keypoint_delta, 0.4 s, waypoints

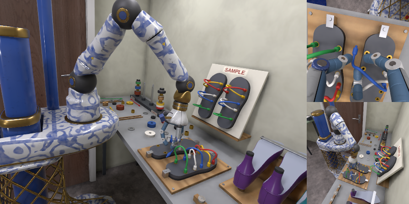R 109 366 622, -11 98 -14, -18 12 98, 24, tips 0 -20 147, 18 10 146, -17 10 147. Base. Camera 451, 3 29 96, 100 -9 0

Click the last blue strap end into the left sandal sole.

R515523493471497497474496507t500499500i501500500m500499500 B500501500
